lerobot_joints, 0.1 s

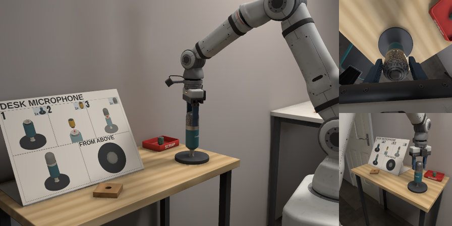R joints 11 23 99 0 57 125, 576 -96 946, 0 0 -100, 70 -71 0, 55. Torso joints 417. Camera -43 1060 1236, 52 -83 -19, -85 -53 0
{"j1.pos": 10.6, "j2.pos": 23.4, "j3.pos": 99.5, "j4.pos": 0.0, "j5.pos": 57.2, "j6.pos": 124.9, "grip.pos": 50, "t1.pos": 416.8}

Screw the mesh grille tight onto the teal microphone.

{"j1.pos": 10.5, "j2.pos": 23.4, "j3.pos": 99.5, "j4.pos": 0.0, "j5.pos": 57.1, "j6.pos": 125.6, "grip.pos": 57, "t1.pos": 416.8}
